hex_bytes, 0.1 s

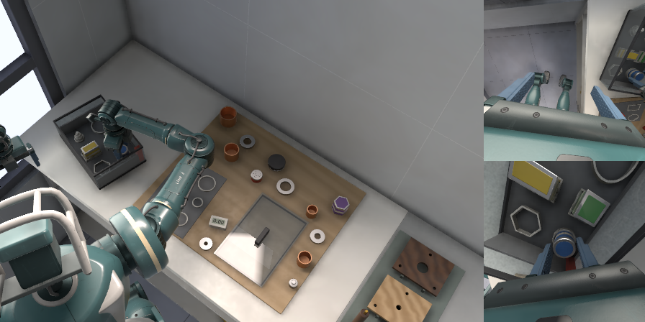R -353 1537 940, 0 100 -1, 19 1 98, 45. L -600 1358 751, 0 100 0, 81 0 58, 110. Base. Camera 2386, 2 86 51, 100 -3 0

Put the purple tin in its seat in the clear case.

8017FC733800800800967800800800800800800000800800800
